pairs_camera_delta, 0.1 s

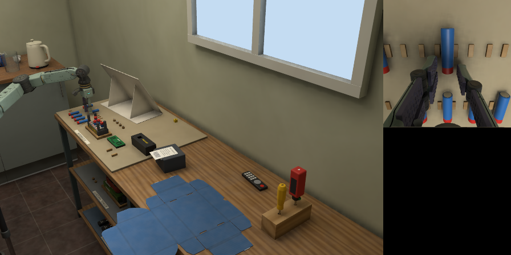R -631 -110 2332, 3 89 45, 57 36 -74, 29. Base. Camera 980, -3 -89 -45

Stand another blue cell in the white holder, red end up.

position x=+0 y=+6 z=+3 rotation rx=+0.1 ry=+0.0 rz=-0.1 | base forward=+0 left=+0 turn_left=+0.0
